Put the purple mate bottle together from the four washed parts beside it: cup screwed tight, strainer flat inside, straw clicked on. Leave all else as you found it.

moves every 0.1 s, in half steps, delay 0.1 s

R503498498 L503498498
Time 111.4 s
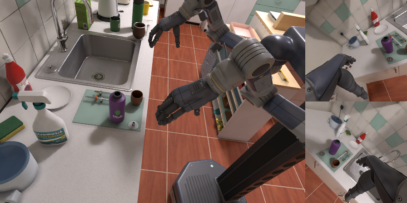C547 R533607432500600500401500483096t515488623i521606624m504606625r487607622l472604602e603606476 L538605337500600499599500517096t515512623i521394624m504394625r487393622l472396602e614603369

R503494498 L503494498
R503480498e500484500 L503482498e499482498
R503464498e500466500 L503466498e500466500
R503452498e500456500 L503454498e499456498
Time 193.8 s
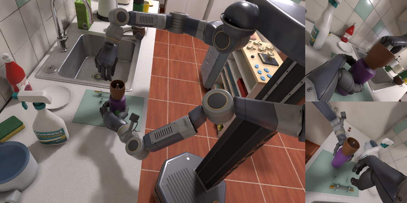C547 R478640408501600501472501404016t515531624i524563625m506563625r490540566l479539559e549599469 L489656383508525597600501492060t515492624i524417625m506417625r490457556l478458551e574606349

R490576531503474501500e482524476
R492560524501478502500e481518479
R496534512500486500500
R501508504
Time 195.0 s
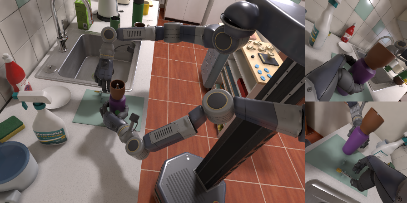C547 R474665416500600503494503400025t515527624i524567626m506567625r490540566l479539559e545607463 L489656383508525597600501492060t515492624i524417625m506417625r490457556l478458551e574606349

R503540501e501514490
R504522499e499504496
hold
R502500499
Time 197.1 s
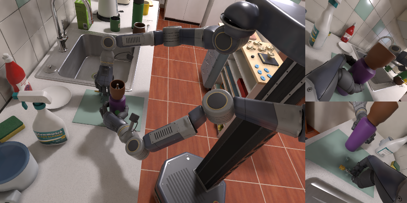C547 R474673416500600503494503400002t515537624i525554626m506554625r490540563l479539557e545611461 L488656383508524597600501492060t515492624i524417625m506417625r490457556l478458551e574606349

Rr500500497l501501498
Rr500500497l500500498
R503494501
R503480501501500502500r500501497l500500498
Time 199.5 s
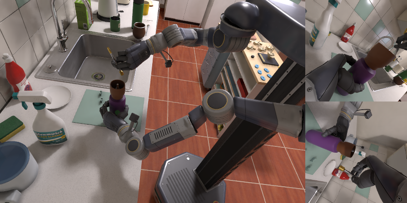C547 R486614402415543531469506405002t515537624i525553626m506554625r490543556l478541551e574616472 L489656383508525597600500492060t515492625i524417625m507417625r490457556l478458551e574606349

R517470460509506535500
R513480448509508535500
R509490438509506535500
R507496438508506530500
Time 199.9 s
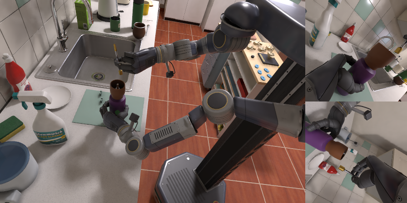C547 R489607391409515538462502407002t515537624i525553626m506554625r490543556l478541551e573634456 L489656383508525597600500492060t515492625i524417625m507417625r490457556l478458551e574606349

R506500448508504526500
R504500471504502517500
hold
R503498501
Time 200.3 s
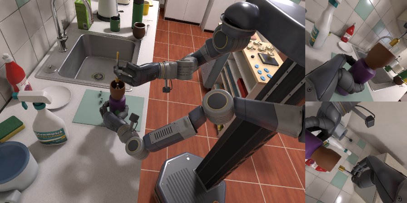C547 R489607382408499540460500408002t515537624i525553626m506554625r490543556l478541551e573640449 L489656383508524597600500492060t515492625i524417625m507417625r490457556l478458551e574606349

hold
hold
R504504499496500498500
R506512498492500496500
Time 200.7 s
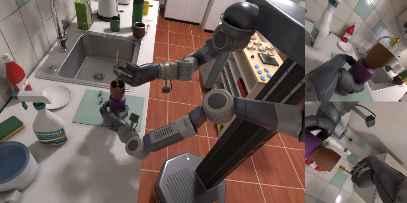C547 R489607382409499540460500409002t515537624i525553626m506554625r490543556l478541551e573640449 L489656383508525597600500492060t515492625i524417625m507417625r490457556l478458551e574606349

R506514498
R504512499
R503512501
R503512501e497488514
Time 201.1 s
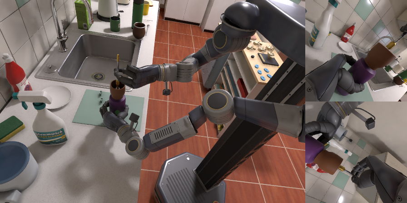C547 R490610382409502540460497409002t515537624i525553626m506554625r490543556l478541551e576640449 L489656383508525597600500492060t515492625i524417625m507417625r490457556l478458551e574606349

R504510499e491484518
R504508499t502515494i497492496m500494497e490486514 Lt502467494m499515497
Re493494507
hold
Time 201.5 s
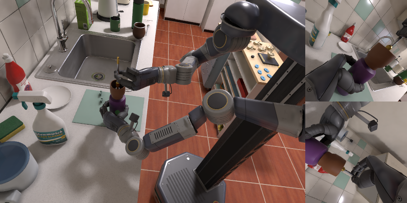C547 R490613382409502540460497409002t515537624i524553625m506554625r490543556l478541551e574637452 L489656383508525597600500492060t515492624i524417625m507417625r490457556l478458551e574606348

hold
hold
Rt501507498i499496499m500497499
Rt500500501i500499500m500499500
Rt500499500i500501500m500501500
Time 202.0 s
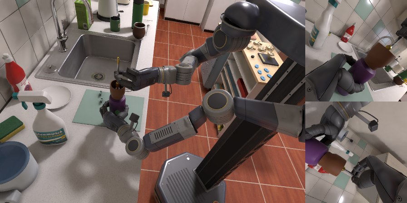C547 R490613382409502540460497409003t515536624i524554625m507554625r490543556l478541551e574637453 L489656383508525597600501492060t515492624i524417625m507417625r490457556l478458551e574606348

Rt500498500i500503500m500503500
Rt500497499i500504500m500504500
Rt500492500i500510500m500510500r500499502l500499502
Rt500494500r500500504l500499504
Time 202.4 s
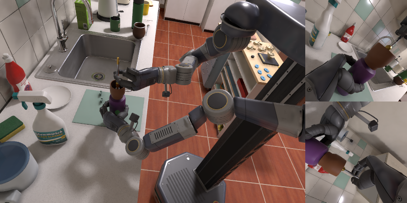C547 R490613382409502540460497409010t515533624i524558625m507558625r490543556l478541551e574637452 L489656383508525597600501492060t515492624i524417625m507417625r490457556l478458551e574606348

Rr500499503l500499503
Rr500497504l501499505
Ri500501500r500498504
Rr500498504l501499504
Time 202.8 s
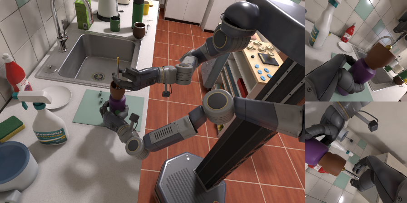C547 R490613382409502540460497409022t515528624i524565625m507565625r490540561l479540557e574637452 L489656383508525597600501492060t515492624i524417625m507417625r490457556l478458551e574606348

Rr500500502l500500502
Rr500500502l500500501
hold
Rr500500502
R502494499498500494500t500492500i500509500m499509500
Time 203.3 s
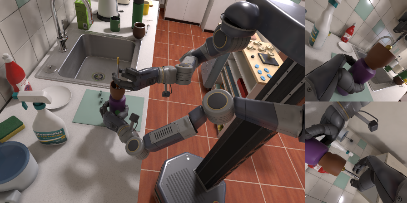C547 R490613382409502540460497409023t515528624i524566625m507566625r490540565l479539559e574637452 L489656383508525597600501492060t515492624i524417625m507417625r490457556l478458551e574606348

R500484500494498487500t500483500i500517500m499517500
R499474503490496478500t500481500i500519500m500519500
R501468504488496472500i500512500
R501468502488496467500
